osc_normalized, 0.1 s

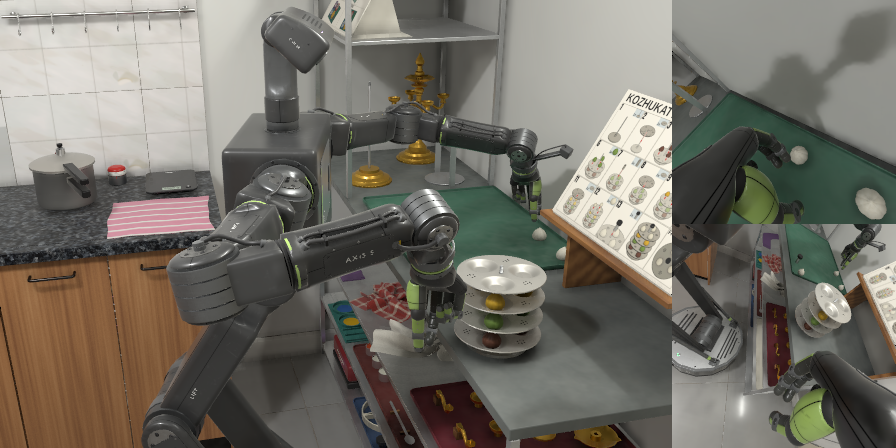R 278 -379 223, -7 -22 -97, 26 94 -23, 18, tips 15 31 124, 23 63 126, 6 63 125, -10 40 66, -21 39 60. L 592 478 100, 12 -13 -98, -19 -98 11, 48, tips 15 -15 124, 24 -78 125, 7 -79 125, -10 -40 66, -22 -39 60. Base. Camera 238 -1361 800, -8 92 -37, 100 8 -1

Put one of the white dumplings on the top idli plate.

[0.000, 0.000, 0.000, 0.000, 0.000, 0.000, 0.64, 0.000, 0.000, 0.000, 0.000, 0.000, 0.000, 0.000, 0.000, 0.000, 0.000, 0.000, 0.000, 0.000, 0.000, 0.000, 0.030, 0.085, -0.031, 0.048, -0.001, -0.035, 0.00, 0.000, 0.000, 0.000, 0.000, 0.000, 0.000, 0.000, 0.000, 0.000, 0.000, 0.000, 0.000, 0.000, 0.000, 0.000, 0.000, 0.000, 0.000]
